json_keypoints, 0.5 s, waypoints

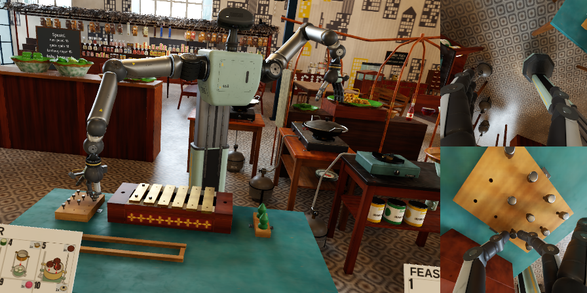R 249 -697 861, -8 -4 -100, -93 -35 9, 11, tips 0 -16 145, 23 102 129, 0 13 146, -23 101 130. L 313 462 1306, 0 0 -100, 0 -100 0, 126, tips 0 76 145, 23 -74 147, 0 -74 147, -23 -74 147. Base. Camera 1542 -759 1517, -85 43 -31, 42 90 9
{"right": {"points": [259.0, -692.2, 980.0, 263.5, -691.2, 859.1, 234.3, -702.0, 862.0], "thumb": [0.0, -15.8, 144.9], "index": [23.0, 102.4, 129.4], "middle": [0.0, 13.2, 146.2], "ring": [-23.0, 101.3, 130.1]}, "left": {"points": [313.7, 462.2, 1425.5, 313.4, 389.2, 1305.5, 313.5, 535.3, 1305.5], "thumb": [0.0, 75.7, 144.9], "index": [23.0, -74.1, 146.5], "middle": [0.0, -74.1, 146.5], "ring": [-23.0, -74.1, 146.5]}, "base": [0.0, 0.0, 0.000]}

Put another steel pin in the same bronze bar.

{"right": {"points": [259.3, -692.3, 979.8, 258.5, -693.3, 859.4, 239.8, -700.2, 861.2], "thumb": [0.0, 13.8, 128.2], "index": [23.0, 92.0, 137.4], "middle": [0.0, -28.4, 119.0], "ring": [-23.0, 91.8, 138.0]}, "left": {"points": [314.1, 462.1, 1425.4, 313.8, 388.9, 1305.5, 313.8, 535.0, 1305.4]}, "base": [0.1, -0.5, 0.000]}
